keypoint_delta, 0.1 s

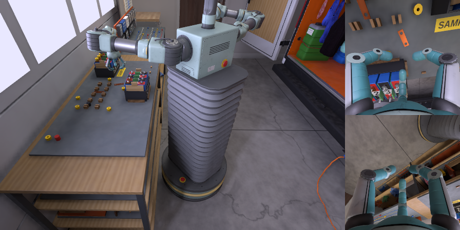R 314 498 1477, 0 100 0, -94 0 -34, 34, tips 0 -25 146, 22 12 147, -22 12 147. L -388 581 1209, -1 100 6, -37 -6 93, 47, tips 0 31 133, 27 -16 133, -27 -15 133. Base. Camera 729, 1 64 77, 100 -1 0

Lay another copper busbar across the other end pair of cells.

R500500500504500502496500499t500500500i500501500m499500500 L491570512505500499489501504t500500500i500500500m500500501 B500500500
